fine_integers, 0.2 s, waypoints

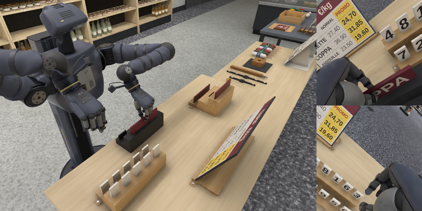R 490 -243 299, 0 0 -100, 100 0 0, 7, tips 15 31 125, 15 62 126, 6 44 74, -10 40 66, -21 39 60. L 457 33 122, 5 -2 -100, -100 6 -5, 0, tips 15 -38 125, 16 -58 126, 6 -44 65, -10 -41 58, -22 -41 52. Camera 924 -545 758, -44 66 -61, 83 55 0
48988,-24305,29854,22200,22214,10,668,1509,3118,12457,1531,6178,12559,633,4395,7408,-995,4019,6588,-2149,3913,5962,45743,3339,12195,-21409,22690,-681,0,1503,-3803,12506,1607,-5758,12585,644,-4403,6500,-1011,-4149,5753,-2156,-4100,5236

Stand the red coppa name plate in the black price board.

49008,-24313,29848,22205,22213,8,696,1513,3103,12460,1509,6237,12568,627,4374,7383,-998,4025,6595,-2126,3912,5970,45758,3332,12102,-21413,22695,-666,180,1506,-3463,12492,1509,-6104,12583,636,-4396,6478,-1018,-4104,5741,-2071,-4010,5313
